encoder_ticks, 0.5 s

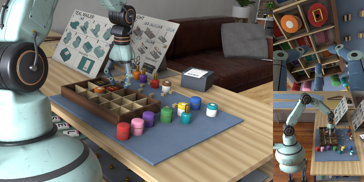R joints 71 27 106 12 42 52, 130 -466 99, -2 -4 -100, -66 -75 5, 50, tips 0 -33 147, 29 16 147, -28 16 147. Torso joints 188. Base. Camera -789 271 518, 70 -62 -36, -64 -76 6
2856,2355,3256,2183,2528,2643,50,0,-33,147,29,16,147,-28,16,147,188,0,0,2048

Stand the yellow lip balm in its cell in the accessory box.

3008,2448,3136,2195,2591,2476,50,0,-34,147,29,16,147,-29,16,147,188,0,0,2048
